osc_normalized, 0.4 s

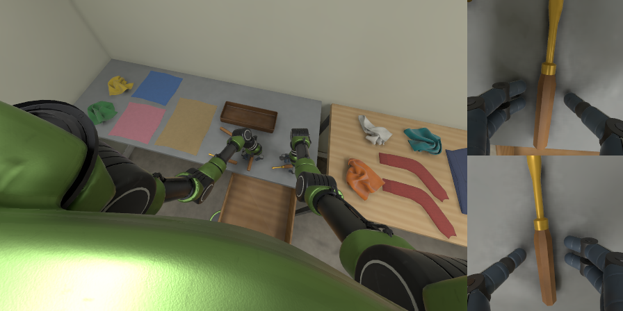R 530 -182 818, 0 0 -100, 92 40 0, 45, tips 0 -32 145, 12 31 147, -12 31 147. L 512 40 818, 0 0 -100, 4 -100 0, 45, tips 0 32 145, 12 -31 146, -12 -31 146. Base. Head 18 66. Camera 92 18 1757, 39 13 -91, 30 -95 0

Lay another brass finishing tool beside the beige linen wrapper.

[0.001, 0.004, -0.001, 0.000, 0.000, 0.000, 0.51, 0.000, 0.038, 0.000, 0.000, -0.037, 0.000, 0.000, -0.037, 0.000, 0.000, 0.004, 0.000, 0.000, 0.000, 0.000, 0.52, 0.000, -0.038, 0.000, 0.000, 0.037, 0.000, 0.000, 0.037, 0.000, 0.000, 0.000, 0.000, 0.000, 0.000]
